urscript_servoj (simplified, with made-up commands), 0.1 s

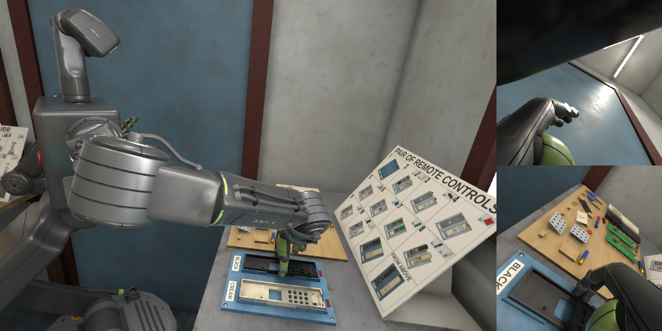R joints 25 103 -45 94 139 -54 -72, 355 -486 25, -2 1 -100, 66 76 0, 44, tips 15 18 124, 24 76 126, 6 77 125, -10 43 56, -22 41 51. L joints -45 16 -17 138 6 66 -5, 217 148 202, 84 -24 49, 44 -24 -86, 96, tips 15 12 123, 21 -106 124, 4 -106 125, -13 -107 122, -28 -104 102. Torso joints 300. Base. Camera -19 -822 435, 57 75 -33, 81 -58 8
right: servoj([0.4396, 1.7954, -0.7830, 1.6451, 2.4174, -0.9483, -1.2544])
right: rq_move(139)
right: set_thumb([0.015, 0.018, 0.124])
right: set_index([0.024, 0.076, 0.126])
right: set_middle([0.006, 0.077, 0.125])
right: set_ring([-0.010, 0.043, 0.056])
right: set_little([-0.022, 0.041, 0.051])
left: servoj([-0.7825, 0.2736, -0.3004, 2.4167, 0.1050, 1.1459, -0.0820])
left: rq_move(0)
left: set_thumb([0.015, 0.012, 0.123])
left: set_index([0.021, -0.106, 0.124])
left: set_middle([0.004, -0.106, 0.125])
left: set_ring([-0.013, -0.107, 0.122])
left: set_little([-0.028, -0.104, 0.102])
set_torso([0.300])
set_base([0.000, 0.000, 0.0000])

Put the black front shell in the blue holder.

right: servoj([0.4394, 1.7944, -0.7836, 1.6439, 2.4174, -0.9478, -1.2554])
right: rq_move(176)
right: set_thumb([0.016, 0.018, 0.124])
right: set_index([0.024, 0.076, 0.127])
right: set_middle([0.006, 0.076, 0.125])
right: set_little([-0.021, 0.041, 0.052])
set_base([0.000, 0.000, 0.0005])
